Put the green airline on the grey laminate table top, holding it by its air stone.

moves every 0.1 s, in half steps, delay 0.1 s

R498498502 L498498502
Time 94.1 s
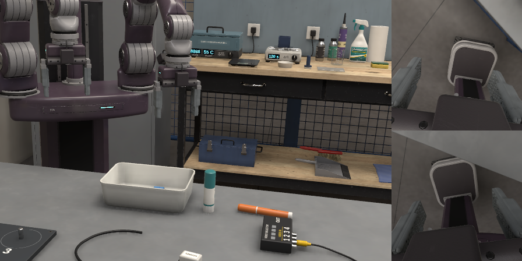C516 R421573570500600501406500466094e380481614 L493585573499600500406499466094e472488626

B502503500
B509510500
B517520500
B524529500
B531537501
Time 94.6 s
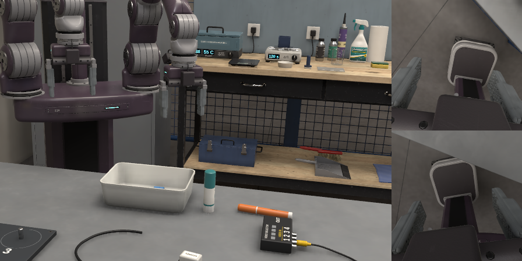C516 R427573568500600501406500466094e386481612 L499584571500600500406500466094e477488624

B536542501
B539546500
R500500500 B540547500
L500498502 B539546501
B536543501
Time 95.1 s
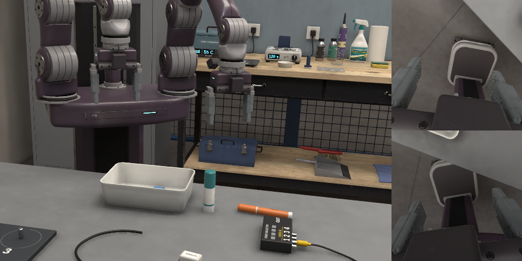C516 R459573556500600501406500466094e415481601 L531585560499600500406499466094e506488613

B531537500
B526530500
B519522501
B510512501
hold
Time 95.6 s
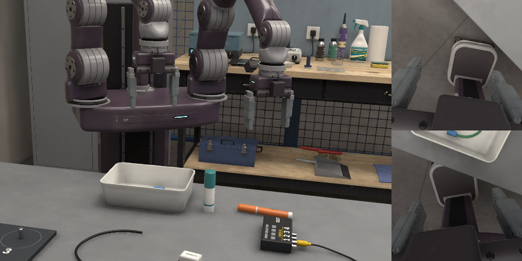C516 R480573548499600501406500465094e438481593 L552585552499600500406499466094e529488605

hold
hold
hold
hold
hold
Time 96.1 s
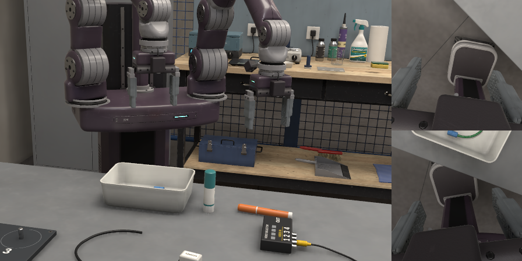C516 R480573548500600501406500465094e439481592 L552585552499600500406499466094e530488604

hold
hold
R498502496500494498495
R502506486502486498486
R504510478502478498500
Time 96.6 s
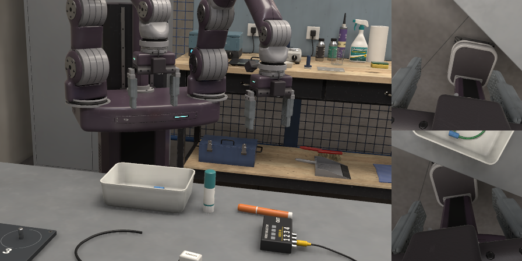C516 R480574547500600502408501461080e440481590 L552585552499600500406499466094e530488604

R507512475502470496490
R505514472504468496500
R505514470504468496490
R505516470502466496500
R505516470502466496490
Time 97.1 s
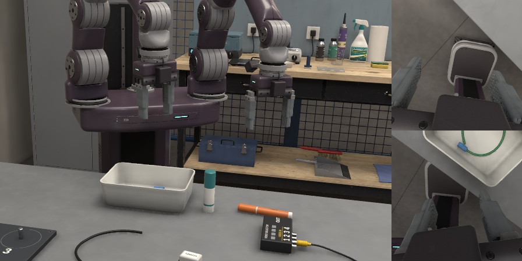C516 R482578539502600506422506438060e444483584 L552585552499600500406499466094e530488604

R505516470502466496500
R505518470502466496490
R505522472502468496500
R505524472502468496491
R505526474504468496500
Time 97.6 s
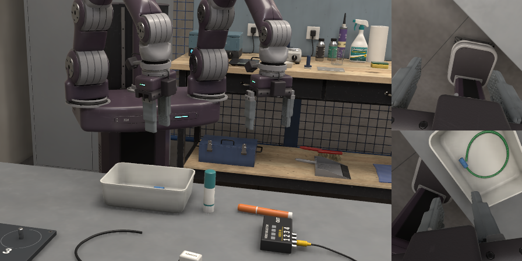C516 R484584531503599511446511416031e448488574 L552585552499600500406499466094e530488605

R505528476504468496493
R504530478503468494500
R504536482503470494494
R506546487502472496500
R505552493500474498500
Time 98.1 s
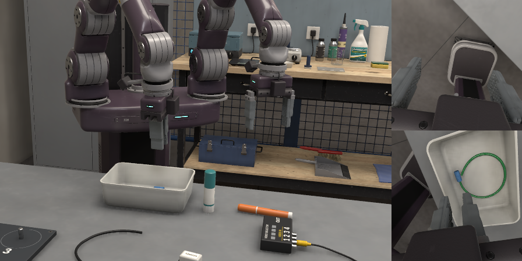C516 R486593525503599516475517405018e453495564 L552585552499600500406499466094e530488605

R502546500500482498500
R500534504500490498500
R500518504
hold
hold
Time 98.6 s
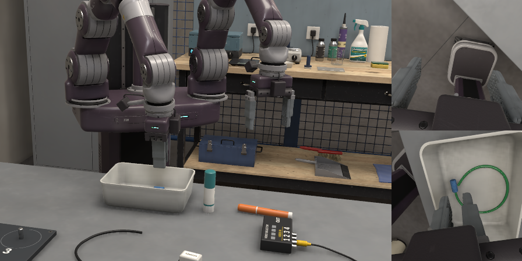C516 R486603524502598518487518402018e456501559 L552585552499600500406499466094e530488605

hold
hold
R498498502
hold
R496496504
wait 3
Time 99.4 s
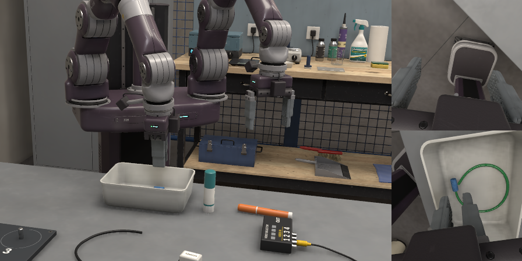C516 R486602525502598517487518402018e456500559 L552585552499600500406499466094e530488605

R481502506
R464510512500498500500
R470528515
R486546515
R496556516
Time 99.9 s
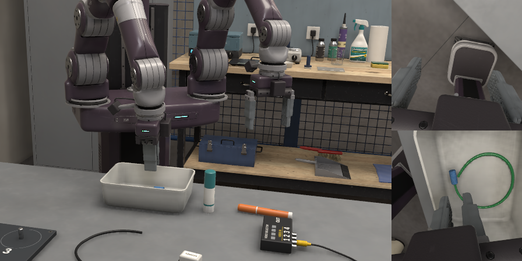C516 R481607527502598517487518402018e454500559 L552584552499600500406499466094e530488605

R502550514
R501540512
R499528508
R499522506
R500518504
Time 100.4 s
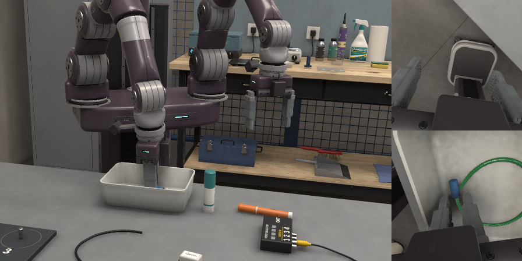C516 R481619530502598518487518402018e457506555 L552585552499600500406499466094e530488605

R500510502
hold
hold
R498498502500500500482
hold
R500498502
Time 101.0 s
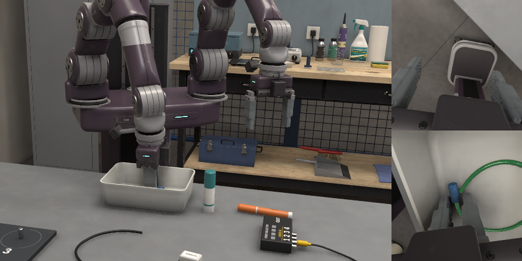C516 R481621530502598518487518402016e458507554 L552585552499600500406499466094e530488605

hold
hold
hold
R498478500
R496456498498500500500
R496432496
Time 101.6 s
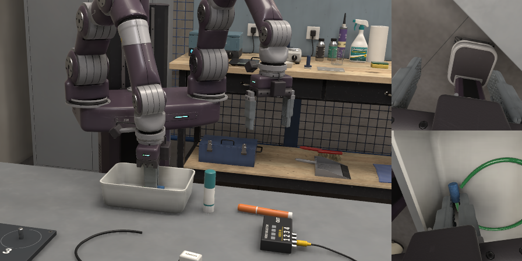C516 R481618530502598517487517402010e457504556 L552585552499600500406499466094e530488605

R496414496496502500500
R494404497492502497500
R492400499490500497500
R492398501488500497500
R492398501485500494500
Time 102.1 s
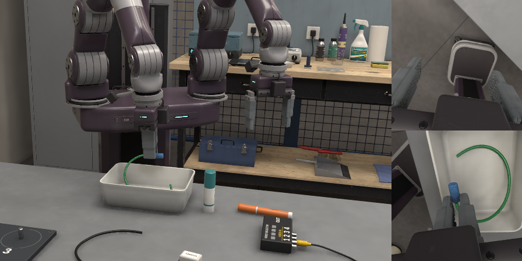C516 R480594528505599510487510401010e448490571 L552585552499600500406499466094e530488605

R492404501485500494500
R494414503488500497500
R496436502492500499500
R498458502494500499500
R498478500
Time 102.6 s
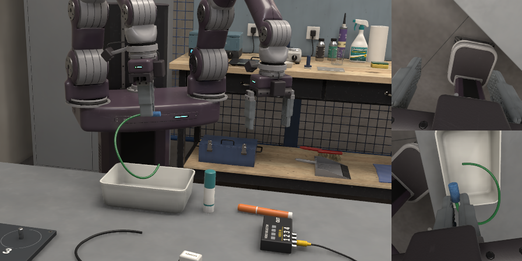C516 R478573528509600498487500401010e441483582 L552584552499600500406499466094e530488604

hold
hold
hold
hold
R477498503
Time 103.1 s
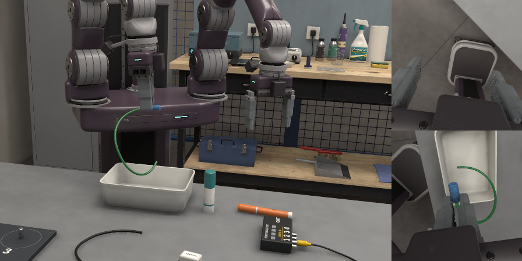C516 R478570528509600497487498401010e440483583 L552585552499600500406499466094e530488605

R455498503500500502500
R429500504502500504500
R411500506501500506500
R399498505501500506500
R397500504501500508500
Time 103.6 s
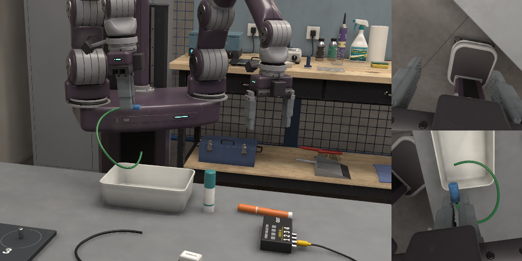C516 R464570529508600498487499401010e435481587 L552585552499600500406499466094e530488605

R397506504501500508500
R399516505501500508500
R413538506503500508500
R429558504501500508500
R451574502e495510459
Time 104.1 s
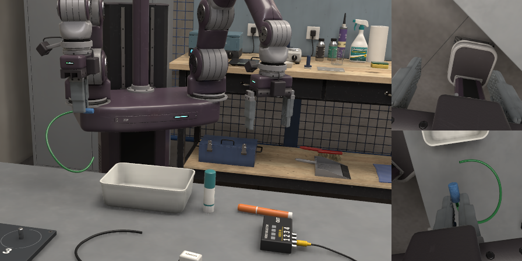C516 R437575529503600500487500401010e429481589 L552584552499600500406499466094e530488604

R472582501e496514447
R486586500e499522441
R494590501e501530438
R496590502e501536436
R496586502e500540434
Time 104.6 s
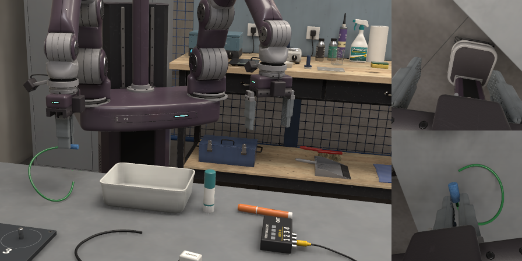C516 R430598529501600500487500401010e428486574 L552585552499600500406499466094e530488604

R498576504e501540442
R498562504e500538452
R500546502e500530464
R500534502e501524472
R500528502e501520476
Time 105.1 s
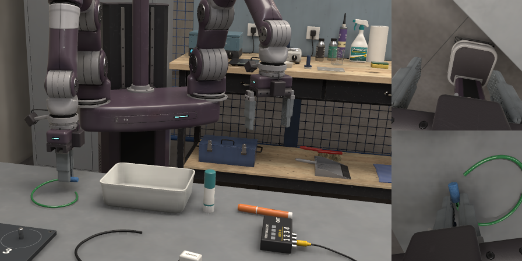C516 R429617530501600500487500401010e428496559 L552585552499600500406499466094e530488604

R500522502
R500512500
hold
hold
hold
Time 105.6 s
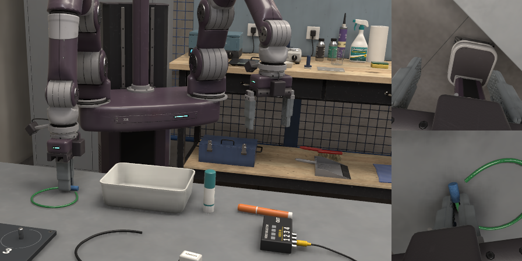C516 R429622530500600499487499401010e428499555 L552585552499600500406499466094e530488604

R500502502500500500513
hold
hold
hold
R500494502
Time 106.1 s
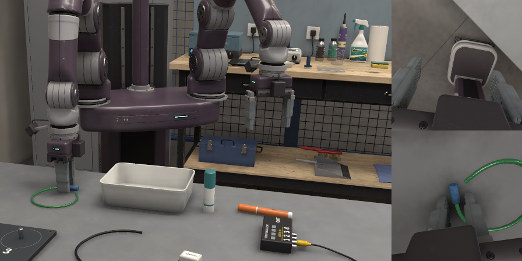C516 R429623530500600500487500401023e428500555 L552585552499600500406499466094e530488604

R500480502
R500460502
R502438502502500500500
R502422502502500500511
R501412506
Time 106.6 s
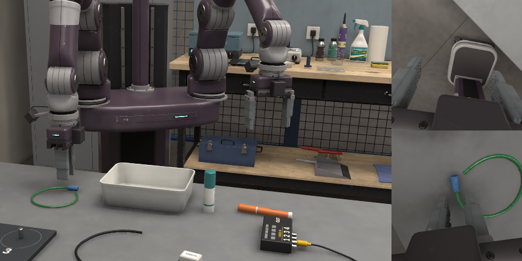C516 R429610530500600500487500401032e428492565 L552585552499600500406500466094e530488604

R503410510502500500540
R506418519502502500540
R509430525502502500529
R509448525
R508468521
